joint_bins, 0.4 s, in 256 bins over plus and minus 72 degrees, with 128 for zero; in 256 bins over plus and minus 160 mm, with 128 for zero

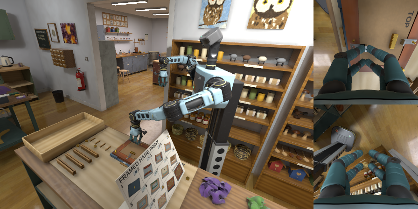R joints 47 105 -38 132 -76 90 -81, 323 -373 373, 0 0 -100, 38 -92 0, 12, tips 18 -14 131, 19 14 131, -19 14 131, -19 -14 131. L joints 69 11 -100 52 -99 66 101, 542 87 80, 0 0 -100, 56 83 0, 0, tips 19 8 131, 19 -8 131, -19 -6 130, -19 6 130. Torso joints 885. Base. Camera 466 950 787, -7 -90 -42, -100 6 4

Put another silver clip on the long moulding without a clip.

128 128 128 128 128 128 128 26 128 128 128 128 128 128 128 128 128 128 128 128 127 129 127 129 127 127 130 0 128 128 128 128 128 128 128 128 128 128 128 128 128 128 128 128
